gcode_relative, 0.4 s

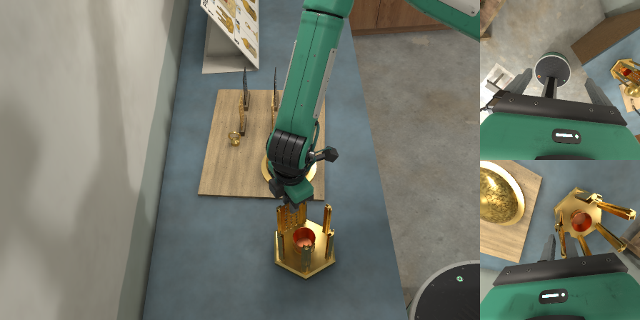R 421 -542 131, 0 0 -100, 21 98 0, 20. L 500 -27 400, 0 0 -100, 0 -100 0, 110. Base. Camera 788 -156 1026, -33 -50 -80, -75 65 -10

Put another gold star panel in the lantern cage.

T1 G91 G1 X-11.7 Y-16.3 Z56.0 A0.2 B0.0 C5.4 S19.7
T2 G91 G1 X-0.4 Y0.3 Z0.2
